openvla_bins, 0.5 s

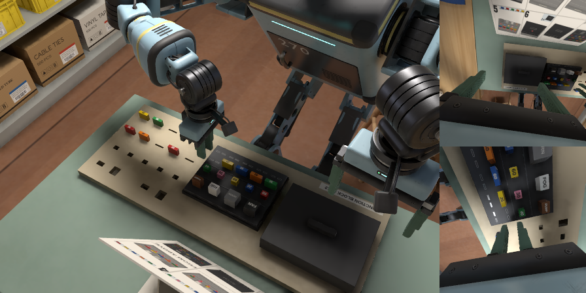R -35 6 969, 3 65 76, -52 66 -54, 20. L 227 90 613, 3 64 77, -79 -46 41, 110. Camera 819, -3 -64 -76

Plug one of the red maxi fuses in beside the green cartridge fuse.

72 113 149 128 128 128 46 128 128 128 128 128 128 255
